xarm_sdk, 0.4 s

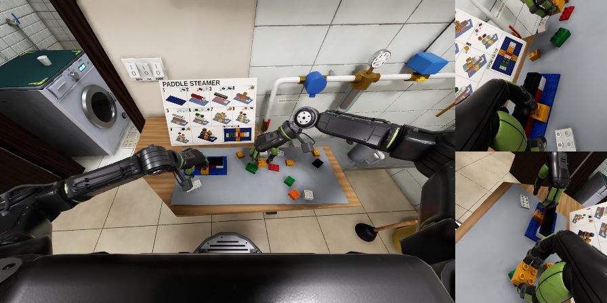R 419 -137 101, -11 0 -99, 3 100 0, 25, tips 15 26 124, 24 66 126, 7 66 125, -10 43 56, -22 42 51. L 388 119 75, 5 6 -100, -73 69 0, 41, tips 15 -19 124, 24 -75 126, 6 -75 125, -10 -41 66, -22 -40 59. Base. Head 0 54. Camera 96 0 609, 59 0 -81, 0 -100 0
right.set_servo_cartesian([418.7, -137.1, 100.9, -179.9, -6.1, 178.3])
right.set_gripper_position(225)
right.move_thumb(15.0, 25.6, 124.3)
right.move_index(23.7, 66.1, 125.5)
right.move_middle(6.7, 65.9, 125.4)
right.move_ring(-10.0, 43.1, 55.9)
right.move_little(-21.8, 41.6, 51.2)
left.set_servo_cartesian([387.8, 118.7, 74.8, 179.9, 4.6, -133.4])
left.set_gripper_position(363)
left.move_thumb(15.1, -18.9, 124.1)
left.move_index(24.0, -75.1, 125.8)
left.move_middle(6.2, -74.8, 125.4)
left.move_ring(-10.0, -40.6, 65.9)
left.move_little(-21.7, -39.7, 59.2)
base.move(0.0, 0.0, 0.0)
head.move(0.0, 53.9)

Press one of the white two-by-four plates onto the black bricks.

right.set_servo_cartesian([446.2, -39.8, 101.6, -180.2, -5.5, 179.9])
right.set_gripper_position(96)
right.move_thumb(18.9, 58.5, 111.4)
right.move_index(21.3, 49.0, 119.6)
right.move_middle(5.3, 49.1, 118.2)
right.move_ring(-10.1, 43.4, 55.6)
right.move_little(-21.3, 41.0, 51.2)
left.set_servo_cartesian([371.5, 131.2, 73.2, 180.5, 2.6, -99.8])
left.set_gripper_position(362)
left.move_thumb(15.0, -19.0, 124.1)
left.move_index(24.1, -75.1, 125.8)
left.move_middle(6.2, -74.6, 125.4)
left.move_ring(-10.1, -40.6, 65.4)
left.move_little(-20.8, -38.7, 59.9)
